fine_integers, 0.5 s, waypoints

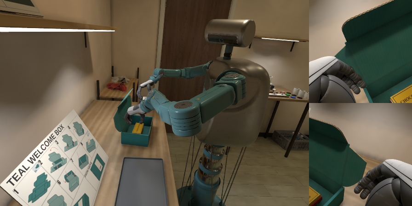R 504 -155 176, -13 51 -85, 96 27 1, 28, tips 15 25 124, 21 69 126, 4 69 125. L 471 167 157, 3 -35 -94, -100 -9 0, 40, tips 15 -19 125, 21 -75 126, 4 -74 126. Base. Camera 246 977 611, 15 -92 -38, -98 -19 7
50358,-15487,17613,-16110,-21336,-4684,2841,1484,2514,12419,2088,6857,12557,416,6852,12483,47053,16663,15729,21237,-19370,3824,4027,1534,-1891,12450,2108,-7484,12580,419,-7352,12553,0,0,0

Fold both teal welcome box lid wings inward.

56513,-15296,17773,-15692,-17928,-7444,2874,1467,2509,12420,2087,6895,12481,418,6871,12490,50020,23754,17236,18842,-17201,7203,2518,1538,-2588,12404,2107,-6676,12529,420,-6799,12506,-7,2,-3
